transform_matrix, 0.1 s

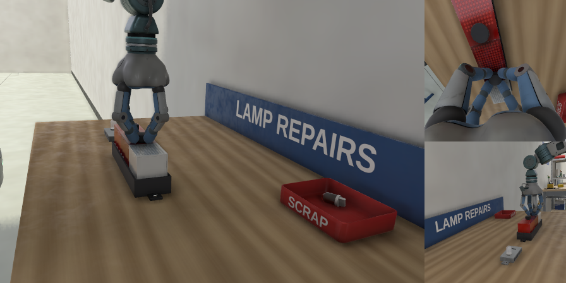R 465 -111 947, 0 0 -100, 54 -84 0, 21, tips 0 -21 156, 20 0 157, 0 20 157, -20 0 157. Base. Camera 340 -815 1130, 36 90 -27, 93 -36 5
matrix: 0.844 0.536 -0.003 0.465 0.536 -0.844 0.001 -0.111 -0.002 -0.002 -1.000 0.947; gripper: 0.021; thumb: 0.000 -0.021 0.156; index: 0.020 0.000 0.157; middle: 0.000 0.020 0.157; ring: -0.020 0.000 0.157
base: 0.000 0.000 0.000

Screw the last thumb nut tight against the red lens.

matrix: 0.998 0.055 -0.002 0.465 0.055 -0.998 0.002 -0.111 -0.002 -0.002 -1.000 0.948; gripper: 0.006; thumb: 0.000 -0.003 0.147; index: -0.008 0.000 0.140; middle: 0.000 -0.007 0.140; ring: 0.010 0.000 0.139
